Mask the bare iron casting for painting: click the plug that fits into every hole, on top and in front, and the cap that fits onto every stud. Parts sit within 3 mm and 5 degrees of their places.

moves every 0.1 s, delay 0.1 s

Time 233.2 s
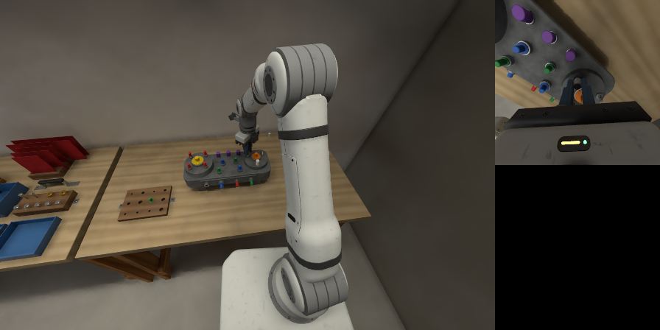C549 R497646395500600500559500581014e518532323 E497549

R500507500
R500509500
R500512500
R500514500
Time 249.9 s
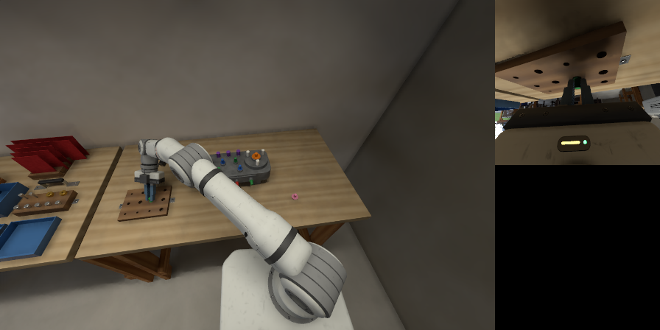C549 R389674347493577436599500489011e459592330 E497549

hold
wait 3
R501496500
R501490500501500500500
R502482500503499499500
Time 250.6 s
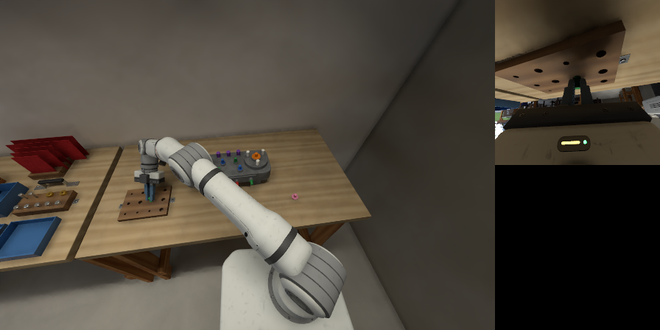C549 R389673347493577436599500489010e459592330 E497549

R505478499506497498500
R510479498511496497500
R516481498514494496500
R522485496516493496500
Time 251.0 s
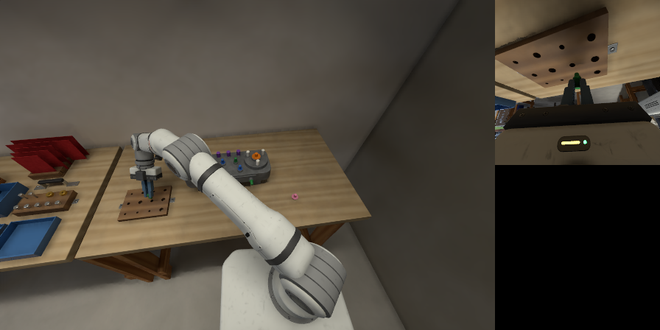C549 R392665346498584446600498493010e460581326 E497549

R525490495517493495500
R527493495518493495500
R528496495518493495500
R528498494517493495500
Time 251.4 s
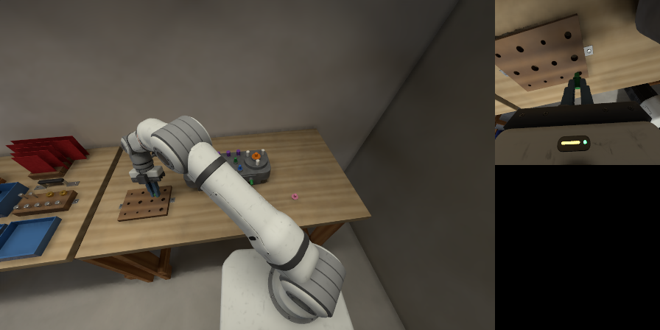C549 R403661345508595468600493502010e464562317 E497549

R528499495517493495500
R528500495517493495500
R528501495517493495500
R528501495518493495500
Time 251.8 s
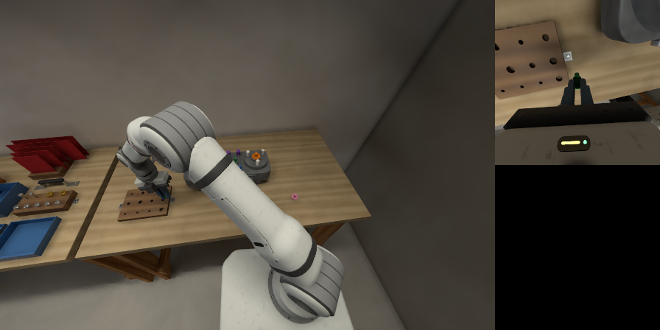C549 R415661343516599494598485509010e469549308 E497549

R528501496518493495500
R528501496517493495500
R528502496517493495500
R527503497517493496500
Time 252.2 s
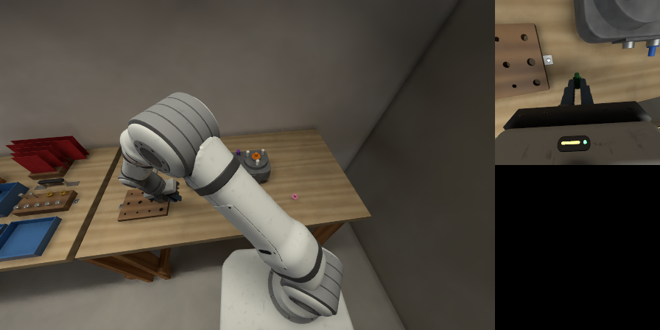C549 R427661341521595521596475514010e473541299 E497549

R527502497517493496500
R527502497517493495500
R528502497518494495500
R527503497518494495500
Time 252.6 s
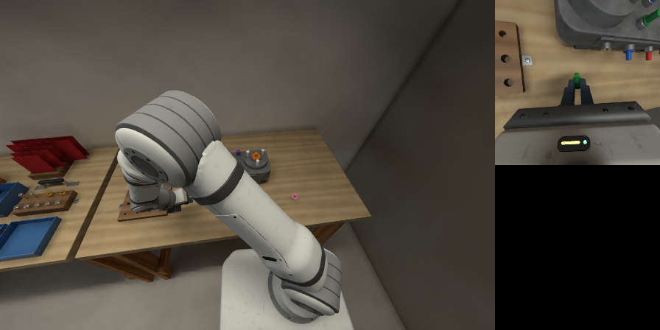C549 R438663340524585547592466516010e475537292 E497549

R527503499517493495500
R527503501517493495500
R525502503517493496500
R520502507515494496500
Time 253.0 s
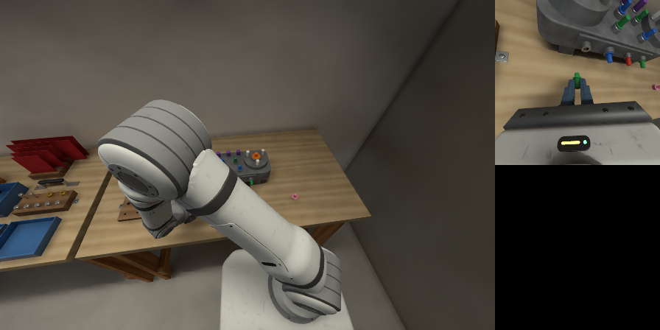C549 R450664339523569569588456515010e472538288 E497549

R515501510513495497500
R509501511508497498500
R504500509504498499500
R502500505
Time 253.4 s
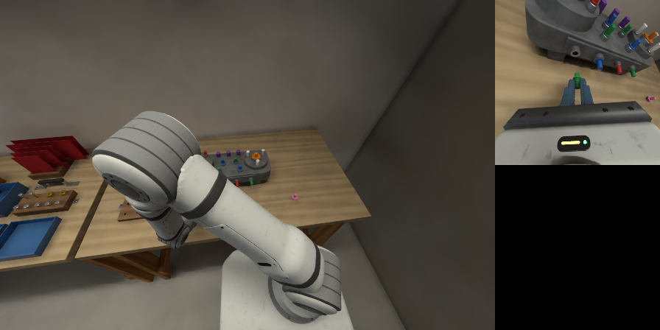C549 R456665343521557580586450513010e468542288 E497549

R500500502501500500500
hold
hold
R497498507
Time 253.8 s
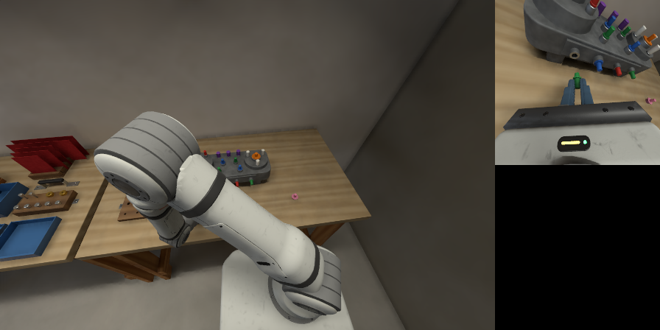C549 R456665344520555581586450513010e467542289 E497549

R493496514
R494497517
R497498515
R498499513
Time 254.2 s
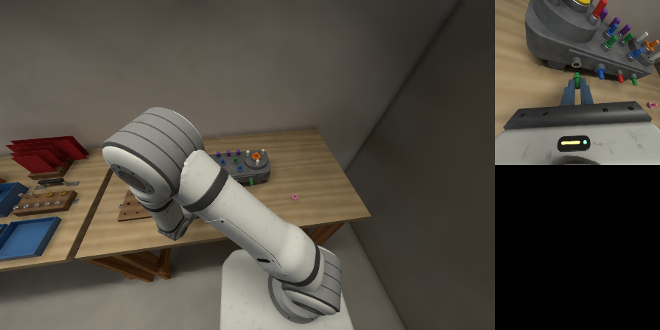C549 R454664350521556580586450513010e468542292 E497549

R498500511
R499500510
R499500509
R499500510
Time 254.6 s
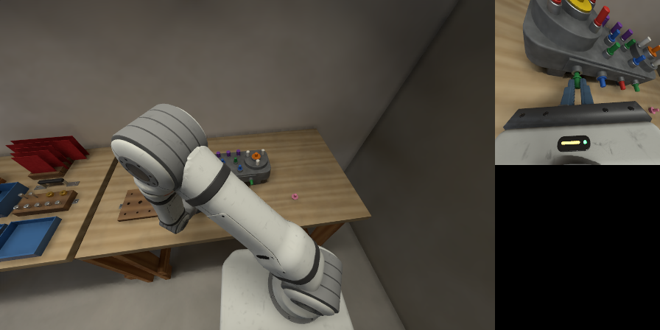C549 R453664355520556581586450513010e469543295 E497549

R498500511
R498500512
R498501514
R498501515
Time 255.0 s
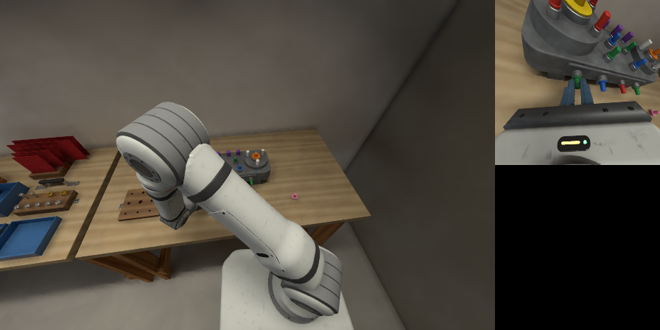C549 R452663358521556580585450513011e469543298 E497549

R498501514
R499501506
R500501499
R500501497
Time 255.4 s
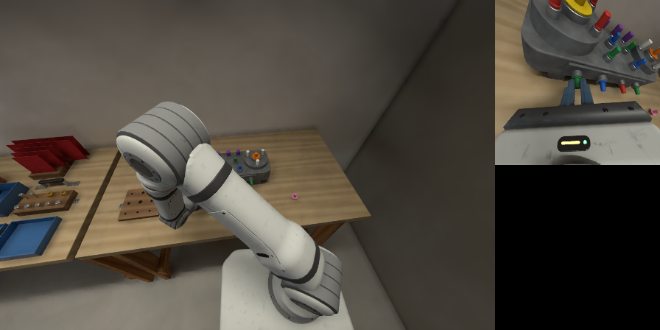C549 R452663357521556580585450513011e469543297 E497549

hold
hold
R501501497500500500540
R501501497500500500540
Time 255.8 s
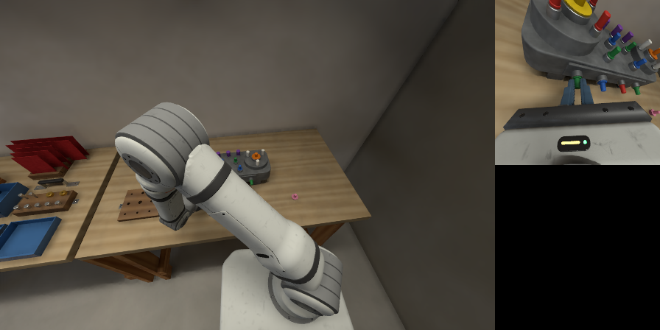C549 R452664356521556581586450513011e469543296 E497549

R500500497500500500540
R500499499500500500539
hold
R500500500
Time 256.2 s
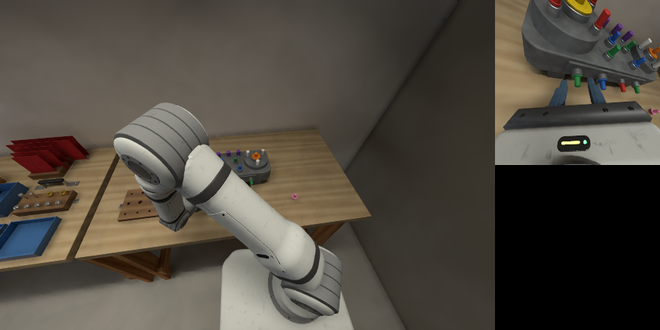C549 R453664356521556580585450513044e469543296 E497549

hold
hold
R501500497
R501500492
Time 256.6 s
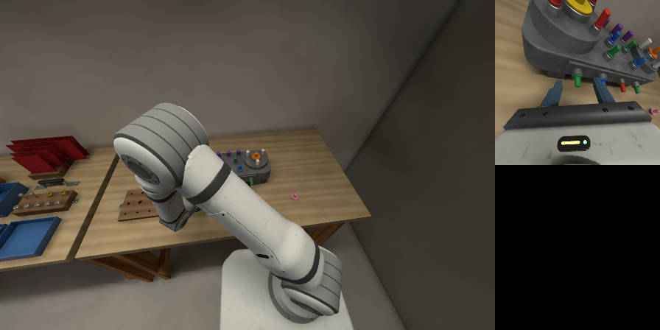C549 R453664356521556580586450513060e469543296 E497549

R502498486
R503494480
R503484481
R502471488
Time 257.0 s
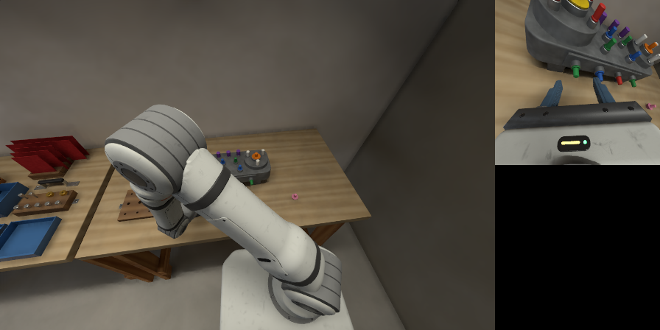C549 R454662349521556580585450513060e469542292 E497549

R501461493
R501455493
R501459492
R502470493
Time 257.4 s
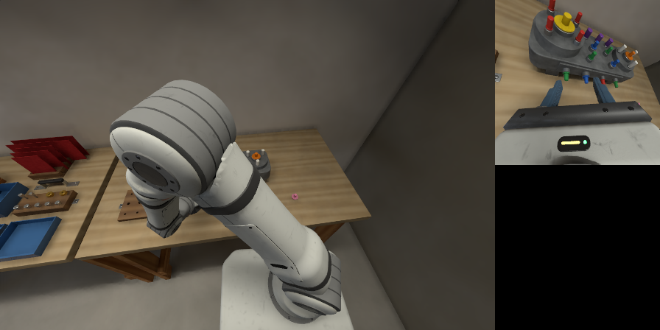C549 R454645345520556580586450513060e481531285 E497549

R501483495
R500493498
hold
hold
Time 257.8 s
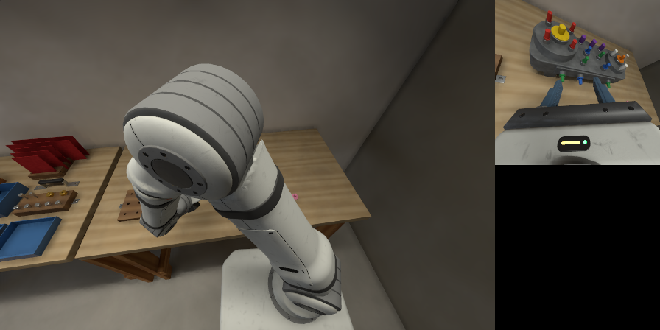C549 R455639343521556580586450513060e488526282 E497549

R500500500
hold
hold
hold
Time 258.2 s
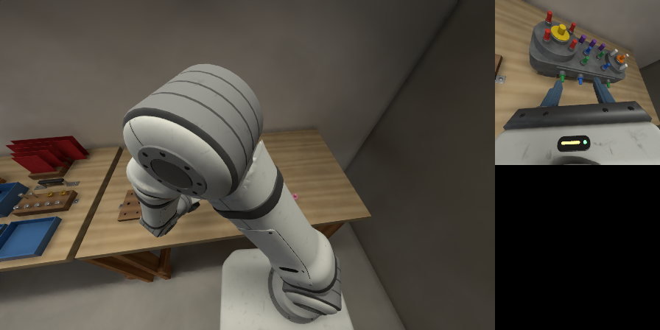C549 R454639343521556580586450513060e488526282 E497549

hold
hold
hold
hold
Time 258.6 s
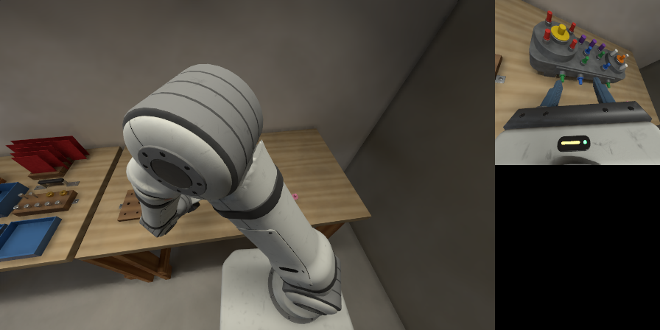C549 R454639343521556580586450513060e488526282 E497549

done
